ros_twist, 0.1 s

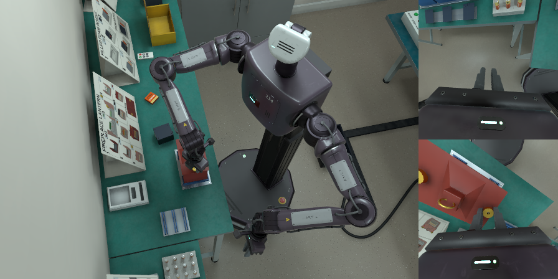R 404 -49 159, 0 0 -100, -19 98 0, 23. L 450 360 156, 37 13 -92, -42 -86 -29, 13. Base. Camera 780 498 1748, -28 -35 -89, -80 60 2

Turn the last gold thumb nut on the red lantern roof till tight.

right_twist: {linear: {x: 0.000, y: 0.000, z: 0.000}, angular: {x: 0.00, y: 0.00, z: 0.00}}
right_gripper: {position: 0.034}
left_twist: {linear: {x: 0.000, y: 0.000, z: 0.000}, angular: {x: 0.00, y: 0.00, z: 0.00}}
left_gripper: {position: 0.013}
cmd_vel: {linear: {x: 0.000, y: 0.000}, angular: {z: 0.00}}
